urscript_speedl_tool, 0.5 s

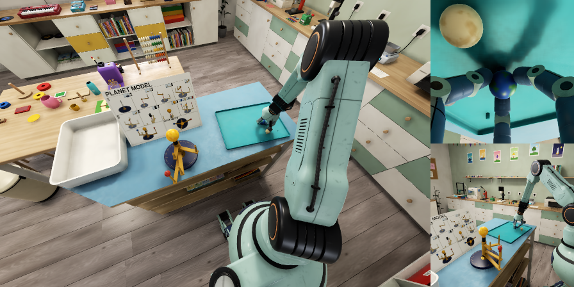R 291 672 562, -3 95 30, -77 -22 60, 25, tips 0 -20 147, 19 10 147, -17 10 147. Base. Camera 705, 0 86 52, 100 0 0

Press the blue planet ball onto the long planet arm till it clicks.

speedl(in_tool([-0.002, 0.007, -0.026, 0.00, 0.00, 0.00]), a=5)
rq_move(222)
set_thumb([0.000, 0.037, -0.027])
set_index([-0.041, -0.025, -0.044])
set_middle([0.042, -0.025, -0.044])
set_base([0.000, 0.000, 0.000])
